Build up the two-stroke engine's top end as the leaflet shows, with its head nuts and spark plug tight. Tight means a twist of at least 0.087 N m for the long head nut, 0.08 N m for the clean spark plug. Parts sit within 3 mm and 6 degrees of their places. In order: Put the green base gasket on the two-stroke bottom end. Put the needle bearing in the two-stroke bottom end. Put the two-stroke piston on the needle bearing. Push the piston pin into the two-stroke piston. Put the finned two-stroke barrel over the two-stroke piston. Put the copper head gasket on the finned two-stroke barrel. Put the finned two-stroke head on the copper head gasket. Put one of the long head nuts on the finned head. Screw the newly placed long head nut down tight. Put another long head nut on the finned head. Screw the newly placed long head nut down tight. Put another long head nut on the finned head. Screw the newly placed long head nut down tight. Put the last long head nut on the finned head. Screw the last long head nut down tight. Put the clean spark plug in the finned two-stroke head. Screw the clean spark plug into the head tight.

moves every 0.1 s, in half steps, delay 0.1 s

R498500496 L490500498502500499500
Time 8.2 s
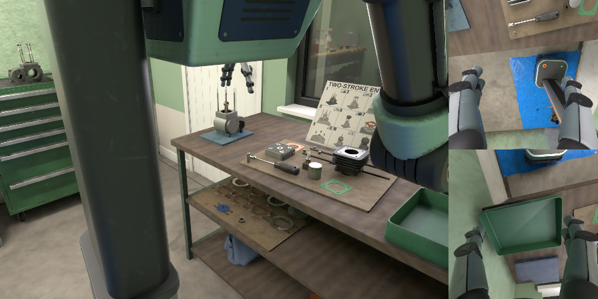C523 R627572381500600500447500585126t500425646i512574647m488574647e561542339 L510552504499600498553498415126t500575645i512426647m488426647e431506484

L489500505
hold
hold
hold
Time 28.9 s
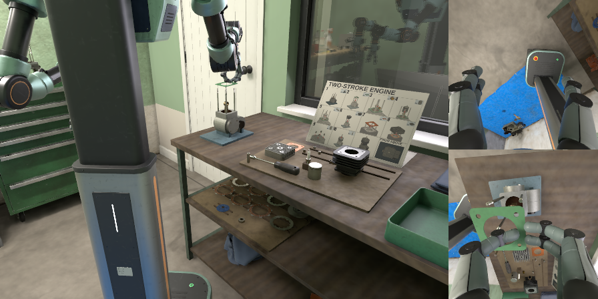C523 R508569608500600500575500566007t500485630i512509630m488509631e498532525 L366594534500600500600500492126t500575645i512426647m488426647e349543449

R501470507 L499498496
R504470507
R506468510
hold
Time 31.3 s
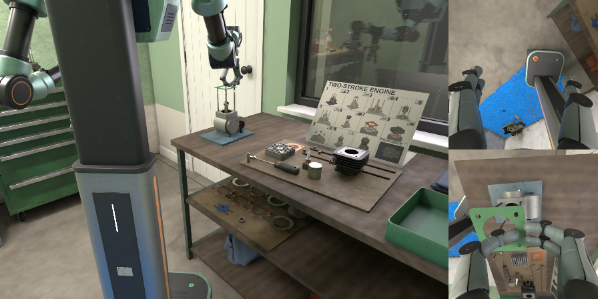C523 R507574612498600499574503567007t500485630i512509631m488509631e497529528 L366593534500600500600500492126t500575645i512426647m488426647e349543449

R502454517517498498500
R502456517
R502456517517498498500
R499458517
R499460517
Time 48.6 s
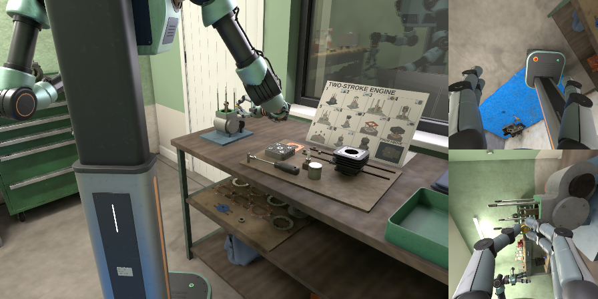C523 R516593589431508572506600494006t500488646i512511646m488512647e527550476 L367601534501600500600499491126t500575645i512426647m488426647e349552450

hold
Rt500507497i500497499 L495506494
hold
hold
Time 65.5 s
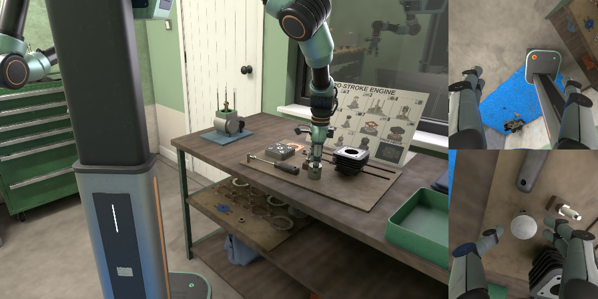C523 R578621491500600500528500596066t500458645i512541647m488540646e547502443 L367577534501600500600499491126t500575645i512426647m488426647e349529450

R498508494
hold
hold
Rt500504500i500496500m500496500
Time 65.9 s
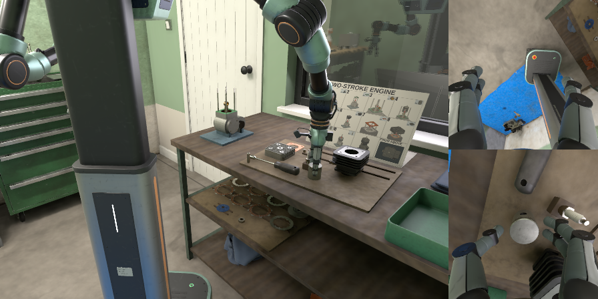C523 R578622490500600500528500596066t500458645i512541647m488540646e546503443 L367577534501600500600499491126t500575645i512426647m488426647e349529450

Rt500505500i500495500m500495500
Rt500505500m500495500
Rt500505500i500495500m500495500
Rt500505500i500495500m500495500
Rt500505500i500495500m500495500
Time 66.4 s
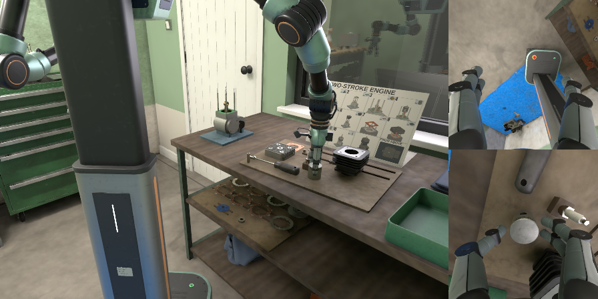C523 R578622490500600500528500596054t500464645i512535647m488535646e546503443 L367577534501600500600499491126t500575645i512426647m488426647e349529450

Rt500505500i500495500m500495500
Rt500505500i500494500m500495500
Rt500505500i500494500m500495500
Rt500505500i500494500m500495500
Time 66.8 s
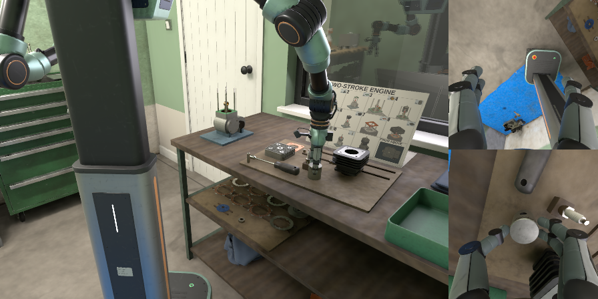C523 R578622490500600500528500596043t500470646i512529647m488529647e546503443 L367577534501600500600499491126t500575645i512426647m488426647e349529450

Rt500503499i500497499m500498499
Rt500509498i500493498m500494499
Rt500515495i500489496m500489497
Rt500517495i500487497m500487497
Rt500517495i500487497m500487497
R497498497
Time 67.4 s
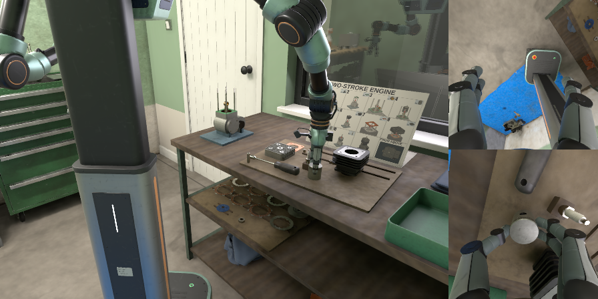C523 R578622490500600500528500596039t500472645i512527647m488528646e546503443 L367577534501600500600499491126t500575645i512426647m488426647e349529450

hold
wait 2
R499480496
R500458497
R501430507493500504500
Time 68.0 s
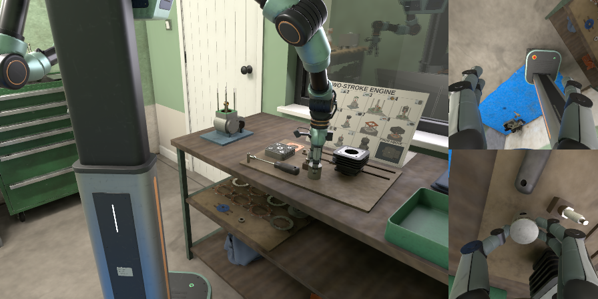C523 R578620491500600500528500596039t500472645i512527647m488528646e549498442 L367577534501600500600499491126t500575645i512426647m488426647e349529450

R501410523482504510500
R503408546474506512500
R504414565471508515500
R500424585482510507500
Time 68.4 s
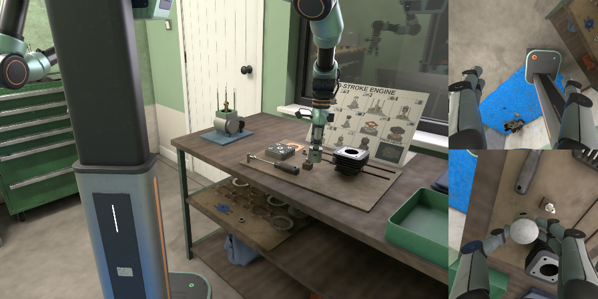C523 R578603498493599486530515594039t500472645i512527647m488528646e558488452 L367577534500600500600499491126t500575645i512426647m488426647e349529450

R493436596500512494500
R485444601514514485500
R478450599518514484500
R472452604517514486500
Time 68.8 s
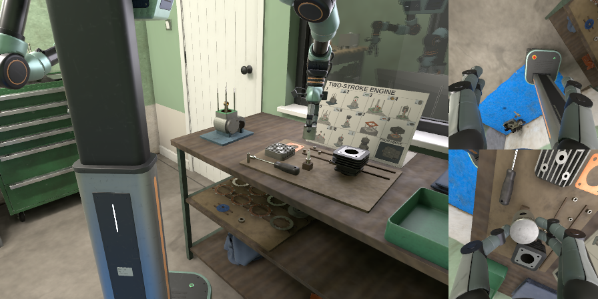C523 R576591521494599487539514591039t500472645i512527647m488528646e558490458 L367577534501600500600499491126t500575645i512426647m488426647e349529450

R468454603515514490500
R462456602513514494500
R456458602512516495500
R445458601510516494500
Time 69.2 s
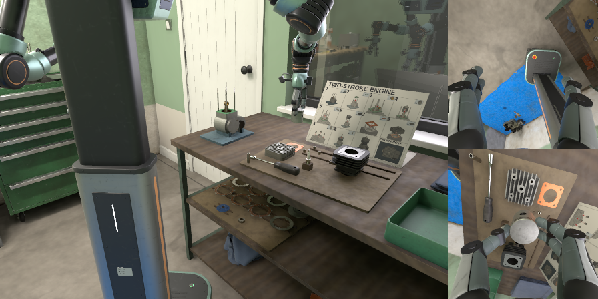C523 R568583545499600496549504587039t500472645i512527647m488528646e552503466 L367577534500600500600499491126t500575645i512426647m488426647e349529450

R438458596509514495500
R433460590506514498500
R426460589503514497500
R419462587502514499500
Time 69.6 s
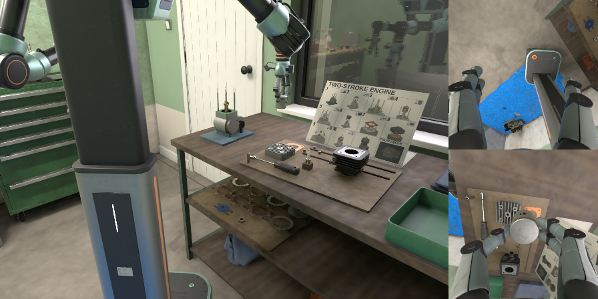C523 R556575564500600500556500583039t500472645i512527647m488528646e543514478 L367577534500600500600499491126t500575645i512426647m488426647e349529450

R416462584502514499500
R414462578502514499500
R405458577503514500500
R402458570503512500500
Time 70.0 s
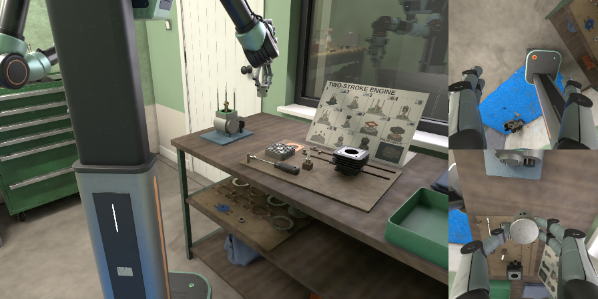C523 R535566585501600500565500576039t500472645i512527647m488528646e521524503 L367577534500600500600500491126t500575645i512426647m488426647e349529450

R395452568506512500500
R394454564507510499500
R400460558509510498500
R412474548
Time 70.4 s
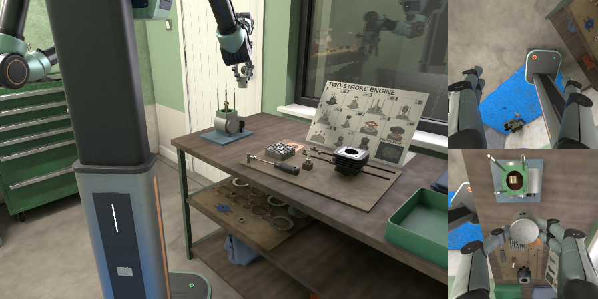C523 R514560599500600499571501571039t500472645i512527647m488528646e502523517 L367577534500600500600500491126t500575645i512426647m488426647e349529450

R430486535510504499500
R453490525
R470486521
R485482513
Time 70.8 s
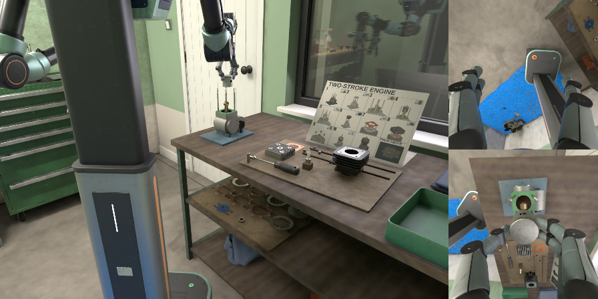C523 R501562604500600499573501569039t500472645i512527647m488528646e492522521 L367577534501600500600499491126t500575645i512426647m488426647e349529450

hold
hold
R501470510
hold
hold
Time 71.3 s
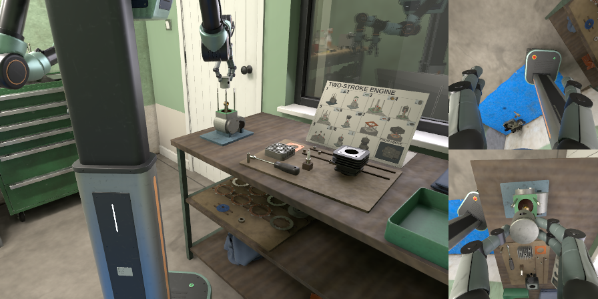C523 R499563605500600499573501569039t500472645i512527647m488528646e491522521 L367577534501600500600499491126t500575645i512426647m488426647e349529450

R501470510
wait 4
R501468510
R501466513
R501466513
hold
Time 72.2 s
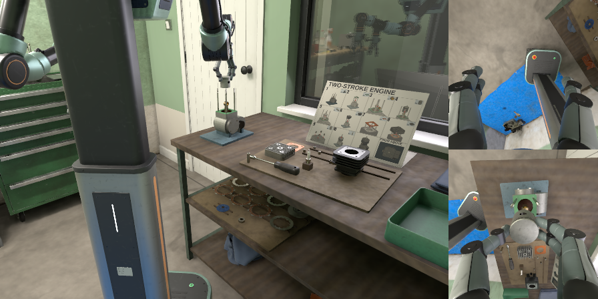C523 R500562605500600499573501569039t500472645i512527647m488528646e492521521 L367577534501600500600499491126t500575645i512426647m488426647e349529450

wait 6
R502488511517500498500
R506508513518502500500
R505524512516502500500
R502530514
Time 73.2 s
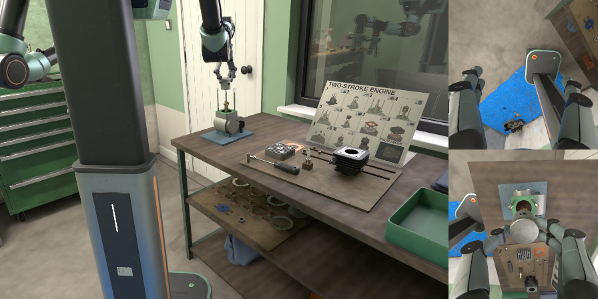C523 R500567606500600502573499568039t500472645i512527647m488528646e492523519 L367577534501600500600499491126t500575645i512426647m488426647e349529450

R499528517514500498500
R500518518
R499504517
R499488517
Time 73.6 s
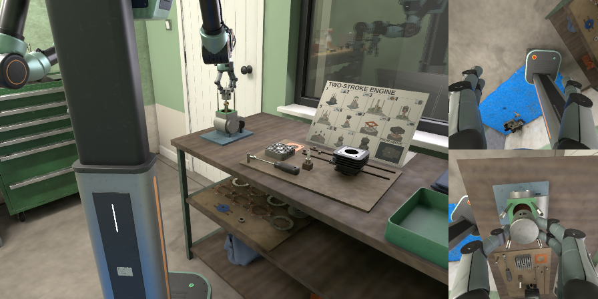C523 R501579606500600503573498568039t500472645i512527647m488528646e492524518 L367577534501600500600499491126t500575645i512426647m488426647e349529450

R500474518
hold
hold
hold
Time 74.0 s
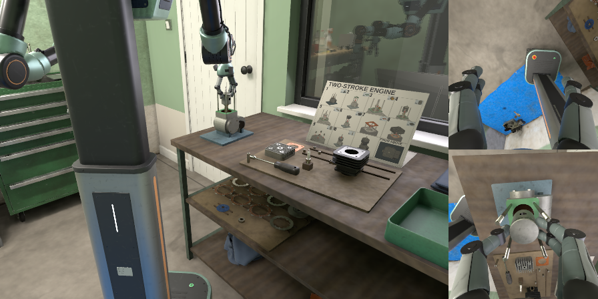C523 R500582606500600502573499568039t500472645i512527647m488528646e492524518 L367577534501600500600499491126t500575645i512426647m488426647e349529450

R501460523
R501462523517500498500
R500464524
R500466524
R500468524
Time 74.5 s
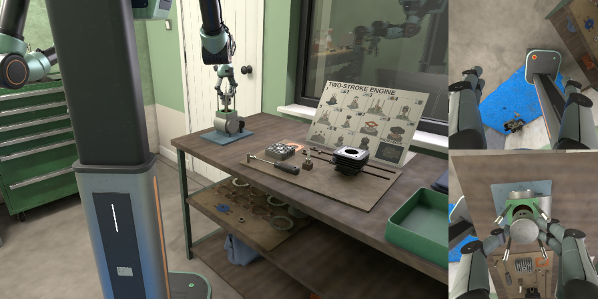C523 R500583606500600503573498568039t500472645i512527647m488528646e492524518 L367577534501600500600499491126t500575645i512426647m488426647e349529450

R501466526
R501464526
R501464526
R502464527517500498500
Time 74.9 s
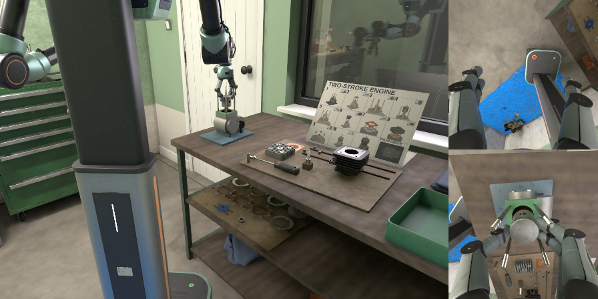C523 R500586606500600502573499568039t500472645i512527647m488528646e492524518 L367577534501600500600499491126t500575645i512426647m488426647e349529450

R501462528
R502462530
R502462530
hold
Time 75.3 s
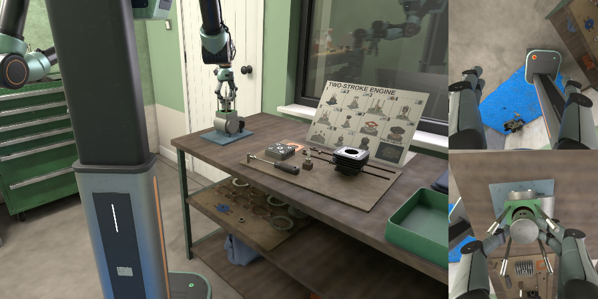C523 R500589606500600502574499568039t500472645i512527647m488528646e492524518 L367577534501600500600499491126t500575645i512426647m488426647e349529450

hold
R501450531520500499500
hold
hold
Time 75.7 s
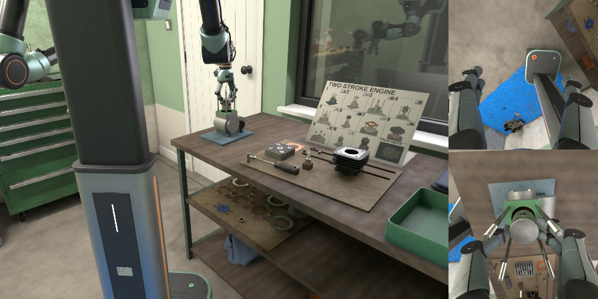C523 R500589606500600502574499568039t500472645i512527647m488528646e492524518 L367577534501600500600499491126t500575645i512426647m488426647e349529450

Rt500508498i500493499m500493499
R502450533t500501500i500499500m500499500
Rt500498500i500501500m500501500
Rt500498500i500503500m500503500
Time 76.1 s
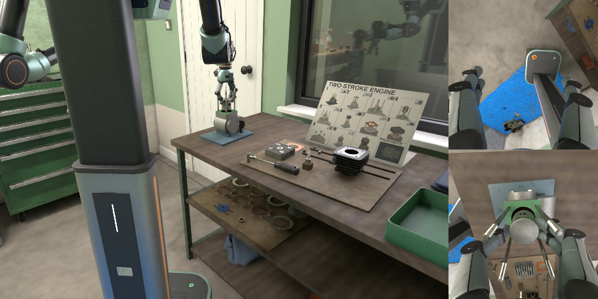C523 R500589606500600502574499568041t500470645i512528647m488529647e492524518 L367577534501600500600499491126t500575645i512426647m488426647e349529450

Rt500497500i500504500m500504500
Rt500495500i500506500m500506500
Rt500494500m500504500
Rt500496500
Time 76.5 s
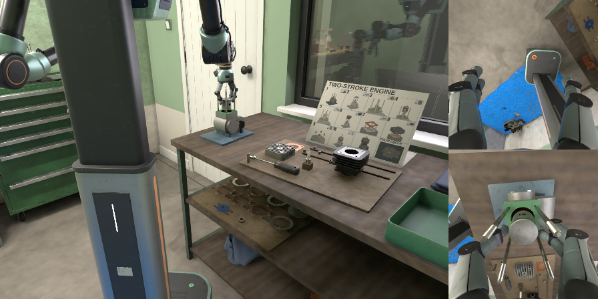C523 R500589606499600502574499568051t500465645i512533647m488534647e492524518 L367577534501600500600499491126t500575645i512426647m488426647e349529450

Rm500501500
hold
R501436528
R501412523516498497500
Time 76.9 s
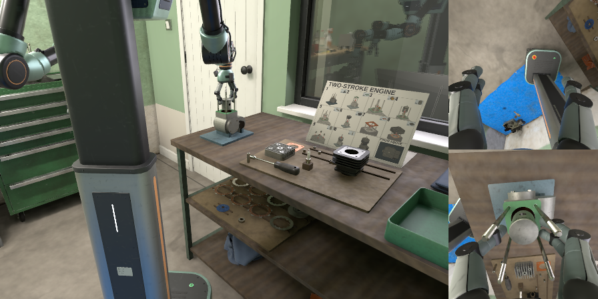C523 R500588606499600502574499568054t500464645i512535647m488534647e492524518 L367577534501600500600499491126t500575645i512426647m488426647e349529450

R502384517514498498500
R502364509513500499500
R520378483511500498500t500508500i500491500m500492500
R544420443512500495500t500512500i500488500m500488500
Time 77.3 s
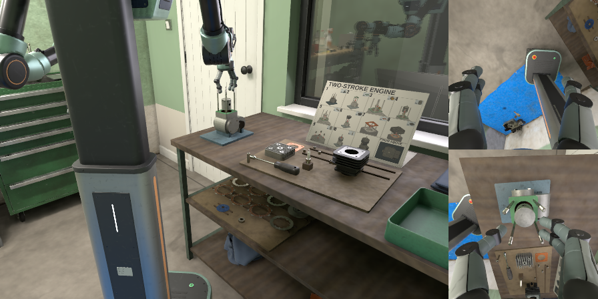C523 R501571603500600503573499568052t500465645i512533647m488534647e493525516 L367577534501600500600499491126t500575645i512426647m488426647e349529450

R560472411509502492500t500512500i500489500m500492500
R558520399508502493500t500508498i500493498m500494498
R551546397506502495500t500502500i500497500m500497500
R545560400506502495500t500508498i500493498m500493498
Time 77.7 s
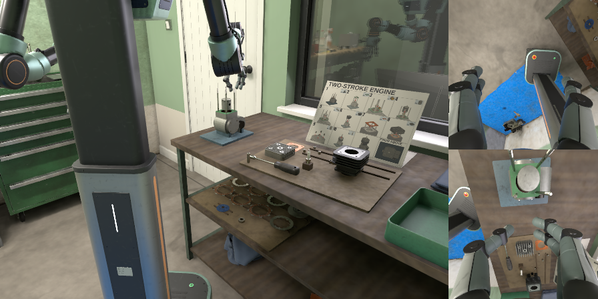C523 R513573583504600507573493568029t500477645i512522646m488524646e504533495 L367577534501600500600499491126t500575645i512426647m488426647e349529450

R539566399505500493500t500517494i500487496m500487496
R537574393503500492500t500501500i500498500m500499500
R530574391505502493500t500493503i500505502m500504502
R526574390505502493500m500506503
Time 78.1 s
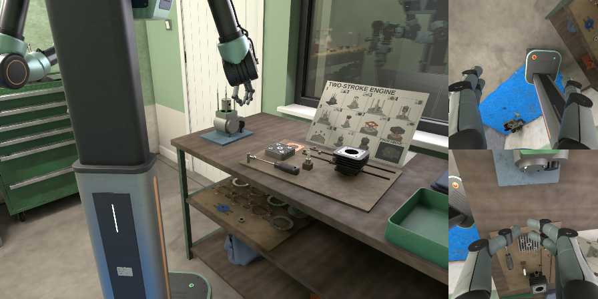C523 R520587563509599510573487567019t500482644i512517646m488519645e513534470 L367577534501600500600499491126t500575645i512426647m488426647e349529450

R517572389505502493500i500505501
R512574389505502493500t500498500
R503570397505500493500
R498568403503500495500
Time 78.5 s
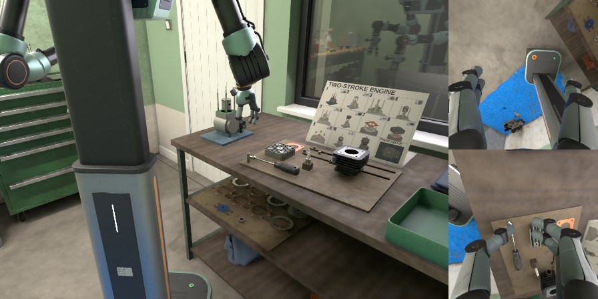C523 R523600543512598513573482566028t500477646i512522647m488522647e515530453 L367577534501600500600499491126t500575645i512426647m488426647e349529450

R493558416505500496500
R493548432
R493534450503500497500
R495526464
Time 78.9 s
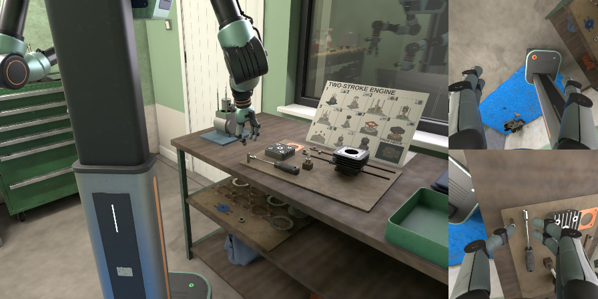C523 R522612527515598515572479566028t500477645i512522647m488522647e512526437 L367577534501600500600499491126t500575645i512426647m488426647e350529450

R497514479
hold
R502502496
hold
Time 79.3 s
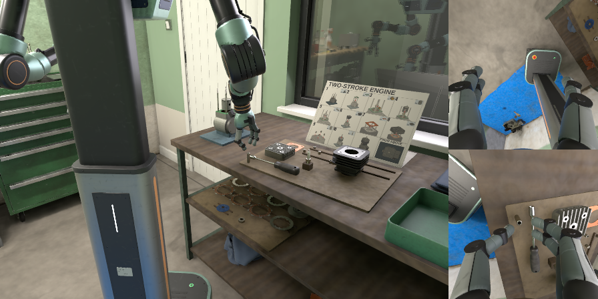C523 R521613524515598516572478566028t500477645i512522647m488522647e511525435 L367577534501600500600499491126t500575645i512426647m488426647e350529450

hold
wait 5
R500504494
R501508492
hold
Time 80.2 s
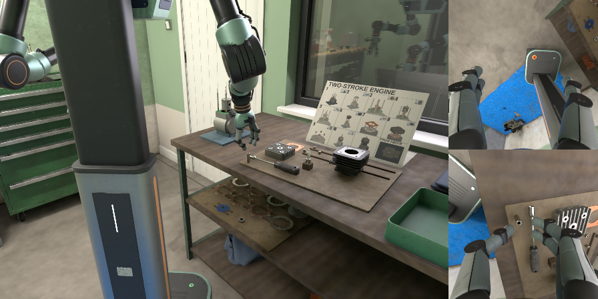C523 R521614524515598516572478566028t500477645i512522647m488522647e511525435 L367577534501600500600499491126t500575645i512426647m488426647e350529450

hold
hold
R498520491499502498500
R492536488497502497500
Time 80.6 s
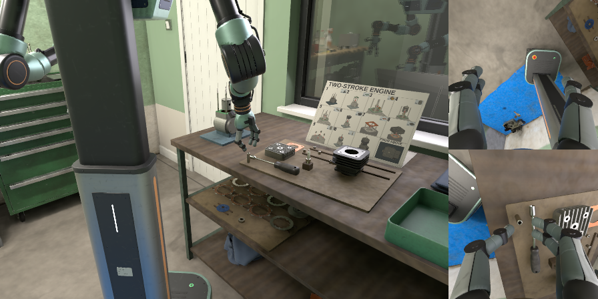C523 R521614524515598516572478566028t500477645i512522647m488522647e510525436 L367577534501600500600499491126t500575645i512426647m488426647e350529450

R492538491
R498530494
R500524494
R502516496
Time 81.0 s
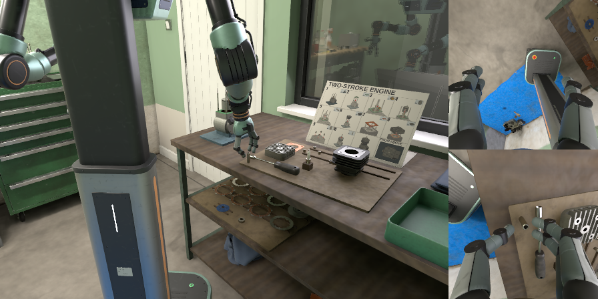C523 R520622523516598514572479566028t500477645i512522647m488522647e506528438 L367577534501600500600499491126t500575645i512426647m488426647e350529450

hold
R499504496
hold
Rt500505500i500495500m500495500
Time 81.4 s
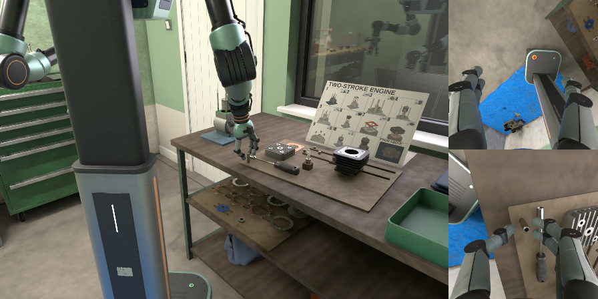C523 R521623523516598514572478566028t500477645i512522647m488522647e505528438 L367577534501600500600499491126t500575645i512426647m488426647e350529450

hold
Rt500505500i500495500m500495500
Rt500505500i500495500m500495500
Rt500505500i500495500m500495500
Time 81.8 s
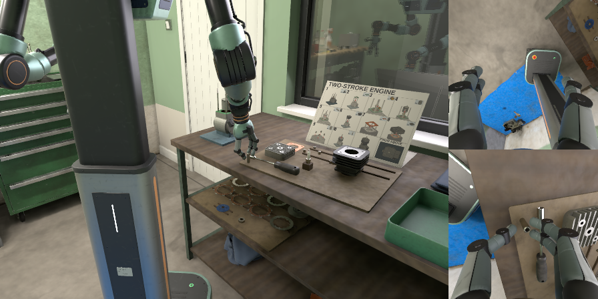C523 R520623523516598514572478566018t500482645i512517647m488517647e505528438 L367577534501600500600499491126t500575645i512426647m488426647e350529450

Rt500505500i500495500m500494500
Rt500505500i500495500m500494500
Rt500505500i500495500m500494500
Rt500505500i500495500m500494500
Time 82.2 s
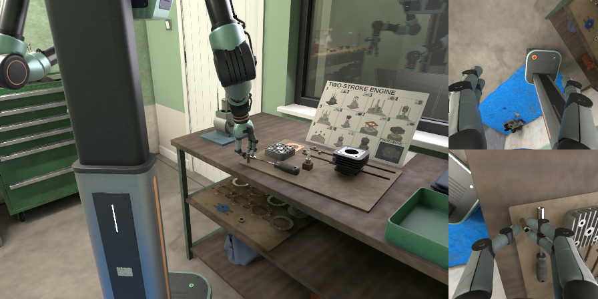C523 R520623523516598514572478566006t500488645i512511647m488510647e505528438 L367577534501600500600499491126t500575645i512426647m488426647e350529450

Rt500505500i500495500m500494500
Rt500502499i500498499m500498499
Rt500502498i500497498
hold
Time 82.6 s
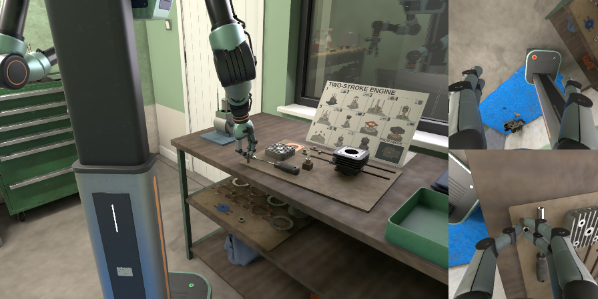C523 R520623523516598514572478566001t500490646i512509647m488507647e505528438 L367577534501600500600499491126t500575645i512426647m488426647e350529450

Rt500505499i500495499m500497499 L496504495
Rt500505499i500496499
hold
hold
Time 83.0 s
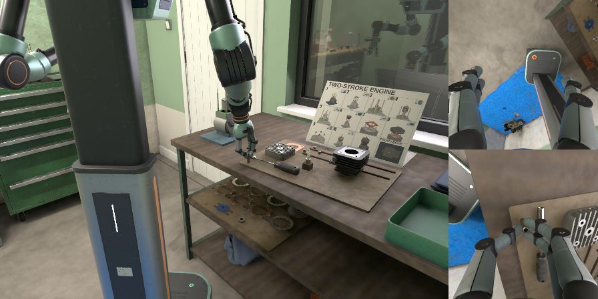C523 R520623523516598514572478566000t500491646i512509647m488506647e505528438 L367577534501600500600499491126t500575645i512426647m488426647e350529450

R500490497
R500478497500502500500
R503468500503504503500
R505460509508510509500
